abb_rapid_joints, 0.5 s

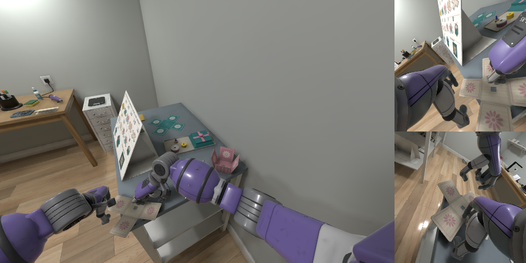R joints 61 10 -49 76 51 -70 -35, 490 45 4, -2 -11 -99, 24 96 -11, 33, tips 15 14 109, 15 80 110, 6 44 75, -10 40 66. L joints 69 51 -72 109 27 -67 70, 497 187 42, -4 -2 -100, -100 -9 5, 33, tips 16 -14 110, 15 -80 111, 6 -43 74, -10 -41 66. Torso joints 455. Base. Camera 157 -29 576, 76 -27 -60, -34 -94 0
T_ROB_R: MoveAbsJ [60.9,9.9,-49.3,75.6,50.7,-69.7,-35.3], vmax, fine, tool0;
T_ROB_R: g_MoveTo 33.1;
T_ROB_R: Set_thumb [15.0,13.6,109.5];
T_ROB_R: Set_index [15.3,79.6,110.2];
T_ROB_R: Set_middle [6.0,43.9,74.5];
T_ROB_R: Set_ring [-9.8,40.2,66.3];
T_ROB_L: MoveAbsJ [68.9,50.8,-71.8,108.6,27.1,-66.5,69.8], vmax, fine, tool0;
T_ROB_L: g_MoveTo 33.1;
T_ROB_L: Set_thumb [15.6,-13.7,109.7];
T_ROB_L: Set_index [15.2,-80.2,110.5];
T_ROB_L: Set_middle [6.1,-43.3,74.0];
T_ROB_L: Set_ring [-10.3,-40.5,65.8];
Set_torso [455.1];
Set_base [0.0,0.0,0.0];

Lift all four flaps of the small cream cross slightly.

T_ROB_R: MoveAbsJ [60.9,9.6,-49.7,75.0,50.3,-69.7,-35.2], vmax, fine, tool0;
T_ROB_R: g_MoveTo 36.8;
T_ROB_R: Set_thumb [15.8,13.2,109.5];
T_ROB_R: Set_index [14.3,87.1,112.2];
T_ROB_R: Set_middle [6.0,43.8,74.8];
T_ROB_R: Set_ring [-9.6,40.3,66.7];
T_ROB_L: MoveAbsJ [69.1,42.8,-71.1,94.3,29.0,-68.1,71.2], vmax, fine, tool0;
T_ROB_L: g_MoveTo 32.7;
T_ROB_L: Set_thumb [15.7,-13.7,109.7];
T_ROB_L: Set_middle [6.6,-42.6,73.5];
T_ROB_L: Set_ring [-10.3,-40.6,65.8];
Set_base [0.2,0.2,0.0];
